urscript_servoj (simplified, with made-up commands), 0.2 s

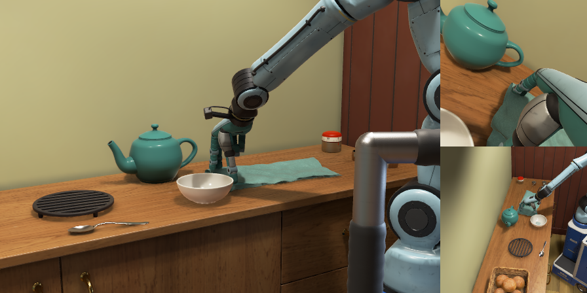R joints -57 -11 26 116 -55 28 82, 589 409 35, 4 1 -100, 94 34 4, 114, tips 18 -13 147, 28 119 150, 8 125 149, -11 48 79, -25 46 71. Camera -922 397 433, 98 1 -22, 1 -100 -1
servoj([-1.0029, -0.1980, 0.4459, 2.0210, -0.9608, 0.4893, 1.4352])
rq_move(0)
set_thumb([0.018, -0.013, 0.147])
set_index([0.028, 0.119, 0.150])
set_middle([0.008, 0.125, 0.149])
set_ring([-0.011, 0.048, 0.079])
set_little([-0.025, 0.046, 0.071])

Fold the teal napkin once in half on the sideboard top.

servoj([-1.0031, -0.2013, 0.4869, 2.0172, -1.0143, 0.4708, 1.4957])
set_index([0.028, 0.125, 0.148])
set_ring([-0.012, 0.048, 0.079])
set_little([-0.025, 0.047, 0.070])
